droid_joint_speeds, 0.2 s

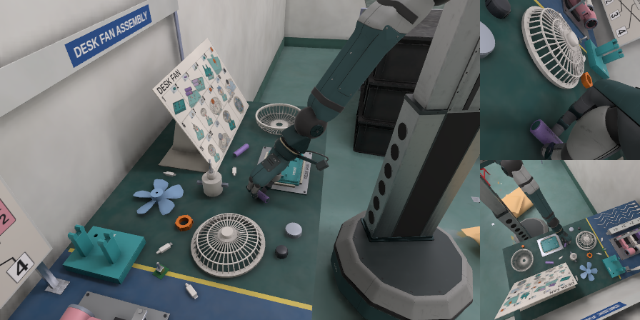R joints 78 104 44 -9 -27, 194 -648 18, -24 -16 -96, 54 -84 0, 5, tips 15 32 124, 16 60 125, 7 44 70. Torso joints 939. Base. Camera 778 -685 608, -78 -2 -63, 1 100 -4

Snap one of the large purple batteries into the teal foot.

[0.00, -0.15, 0.21, -0.06, 0.00, 1.00, 0.000, 0.000, 0.000, 0.000, 0.000, 0.000, 0.000, 0.000, -0.006, 0.001, 0.000, 0.000, 0.00]
